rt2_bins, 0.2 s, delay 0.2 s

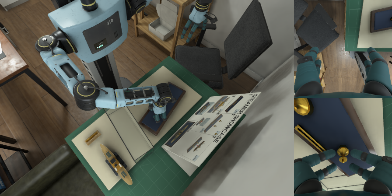R 507 -27 857, -4 -10 -99, 91 -41 0, 29, tips 19 -22 109, 19 23 109, -19 22 109, -19 -22 109. L 378 366 1083, 0 0 -100, 0 -100 0, 112, tips 19 66 131, 19 -66 131, -19 -66 131, -19 66 131. Base. Camera 702 -278 1687, -32 30 -90, 69 72 0

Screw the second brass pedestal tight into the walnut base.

0 128 128 128 128 128 131 191 128 128 128 128 128 128 128 128 128 128 128 128 128 128 128 128 128 128 0 128 128 128 128 128 128 128 128 128 128 128 128 128 128 128
